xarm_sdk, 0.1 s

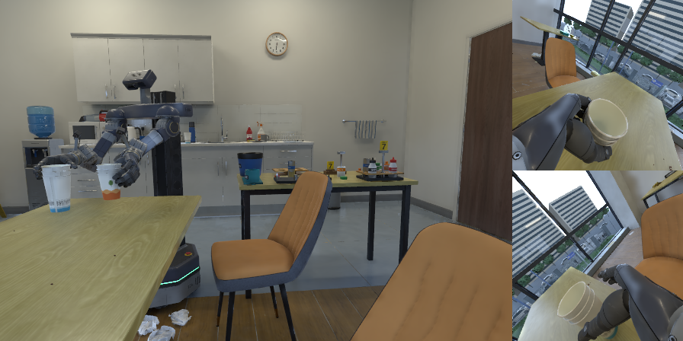R 692 213 900, 46 85 -25, 88 -48 0, 96, tips 15 -12 123, 21 106 124, 4 106 125, -13 107 122, -28 104 102. L 683 498 880, 86 -10 -49, -12 -99 0, 65, tips 15 -8 125, 21 -88 125, 4 -88 126, -12 -85 122, -28 -85 109. Base. Camera 1344 1377 1022, -89 -44 -13, -44 90 -1
right.set_servo_cartesian([692.3, 212.7, 900.1, -179.8, -75.3, 61.1])
right.set_gripper_position(850)
right.move_thumb(15.0, -12.1, 123.1)
right.move_index(21.1, 105.7, 124.2)
right.move_middle(4.0, 106.4, 125.3)
right.move_ring(-12.5, 106.7, 121.6)
right.move_little(-28.2, 104.4, 102.2)
left.set_servo_cartesian([683.1, 497.8, 879.8, -179.5, -60.4, -7.2])
left.set_gripper_position(571)
left.move_thumb(14.5, -8.5, 124.6)
left.move_index(21.1, -87.7, 125.3)
left.move_middle(4.1, -88.3, 125.6)
left.move_ring(-12.1, -84.8, 121.8)
left.move_little(-27.7, -85.3, 109.5)
base.move(0.0, 0.0, 0.0)

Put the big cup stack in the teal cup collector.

right.set_servo_cartesian([694.8, 217.4, 897.1, -179.9, -75.2, 61.1])
right.move_thumb(14.9, -12.0, 123.1)
right.move_index(21.1, 105.6, 124.3)
right.move_ring(-12.6, 106.7, 121.6)
left.set_servo_cartesian([683.0, 498.1, 879.6, -179.6, -60.4, -7.2])
left.set_gripper_position(439)
left.move_thumb(15.0, -16.7, 124.4)
left.move_index(21.0, -82.4, 125.4)
left.move_middle(4.1, -87.1, 125.5)
left.move_ring(-12.1, -83.2, 121.7)
base.move(0.1, 0.0, 0.0)
